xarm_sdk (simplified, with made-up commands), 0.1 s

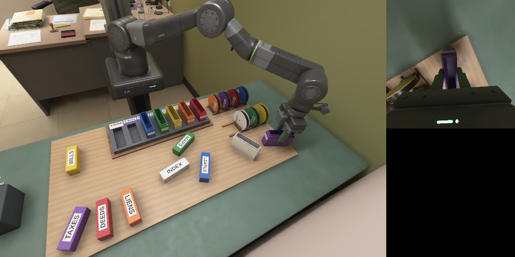R 702 417 65, 0 0 -100, 92 -39 0, 31. Base. Camera 942 -89 575, -59 31 -75, 42 91 4
arm.set_servo_cartesian([702.4, 416.7, 64.9, 179.9, 0.0, 67.0])
arm.set_gripper_position(240)
base.move(0.0, 0.0, 0.0)

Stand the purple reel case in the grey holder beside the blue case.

arm.set_servo_cartesian([702.3, 416.8, 67.1, 179.9, 0.0, 67.0])
arm.set_gripper_position(218)
base.move(0.0, 0.1, 0.0)
